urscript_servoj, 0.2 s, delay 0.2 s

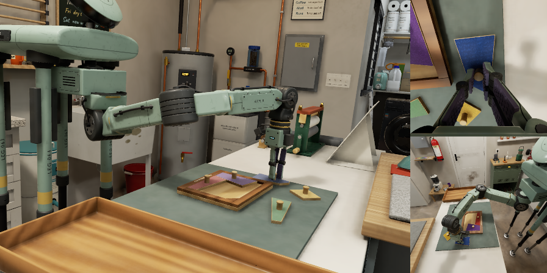R joints 21 105 -87 84 105 -94 75, 751 213 44, 0 -1 -100, 20 98 -1, 15. Torso joints 599. Base. Camera 1036 -868 360, -44 88 -19, 88 46 7
servoj([0.3689, 1.8408, -1.5256, 1.4668, 1.8338, -1.6471, 1.3134])
rq_move(224)
set_torso([0.599])
set_base([0.000, 0.000, 0.0000])

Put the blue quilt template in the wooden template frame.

servoj([0.4369, 1.9093, -1.4653, 1.4819, 1.8991, -1.7032, 1.2976])
rq_move(255)
set_base([0.000, 0.000, 0.0001])
